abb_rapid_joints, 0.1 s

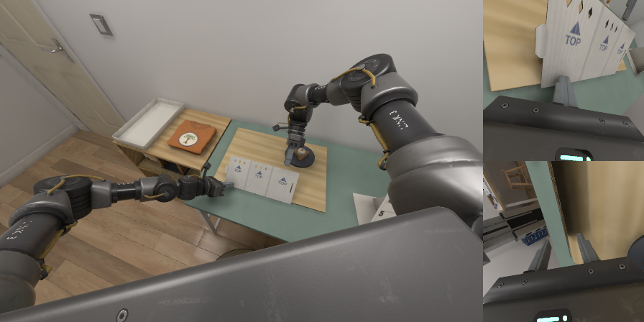R joints 92 24 -138 65 -66 64 64, 468 -290 125, -62 36 -69, 60 -35 -72, 50. L joints 60 24 -110 94 -4 -10 91, 467 -40 24, 19 -80 -57, -77 -49 42, 0. Torso joints 783. Base. Camera 120 -15 689, 57 -12 -81, -21 -98 0
T_ROB_R: MoveAbsJ [92.2,24.5,-138.2,65.4,-65.5,64.0,64.2], vmax, fine, tool0;
T_ROB_R: g_MoveTo 50.4;
T_ROB_L: MoveAbsJ [59.9,24.1,-109.7,94.5,-4.0,-9.6,91.0], vmax, fine, tool0;
T_ROB_L: g_MoveTo 0.0;
Set_torso [783.2];
Set_base [0.0,0.0,0.0];

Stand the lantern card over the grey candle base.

T_ROB_R: MoveAbsJ [89.8,25.0,-136.3,66.0,-64.8,62.5,65.2], vmax, fine, tool0;
T_ROB_R: g_MoveTo 17.4;
T_ROB_L: MoveAbsJ [59.9,23.8,-109.7,94.0,-4.1,-9.6,91.1], vmax, fine, tool0;
